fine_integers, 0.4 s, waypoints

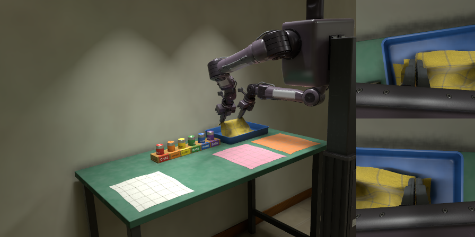R 638 -115 929, 51 7 -86, 15 -99 0, 2. L 643 30 930, 50 -12 -86, -23 -97 0, 2. Base. Camera -822 1296 1412, 82 -53 -23, -56 -83 -6
63814,-11511,92899,-29843,-2264,-8263,215,64267,3012,93007,29500,-3422,8239,225,0,0,0

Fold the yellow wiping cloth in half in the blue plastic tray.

60815,-11564,94914,-29864,-2208,-8301,0,61203,3021,94939,29501,-3481,8162,0,-11,84,4
